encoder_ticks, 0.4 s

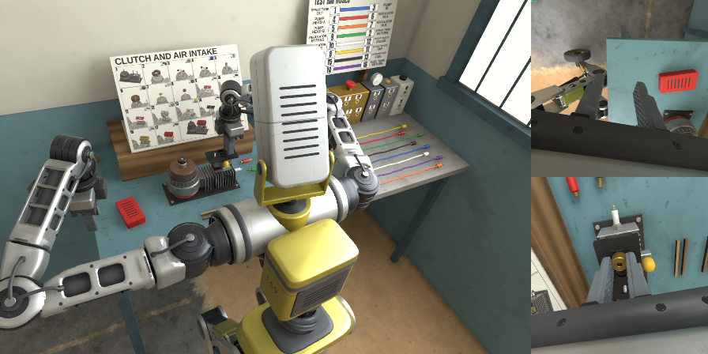R joints 98 23 -90 85 -83 94 -26, 478 -73 908, 0 0 -100, -100 1 0, 18. L joints 101 91 -73 125 -73 113 -67, 285 375 976, 0 0 -100, 97 -26 0, 38. Torso joints 304. Base. Camera -381 362 1696, 60 -42 -68, -49 -87 10
3163,2307,1021,3020,1105,3114,1748,18,3199,3078,1221,3467,1217,3333,1280,38,304,0,0,2048

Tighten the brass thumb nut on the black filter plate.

3177,2309,1007,3023,1119,3106,2338,0,3199,3080,1221,3469,1217,3333,1280,38,304,0,0,2048
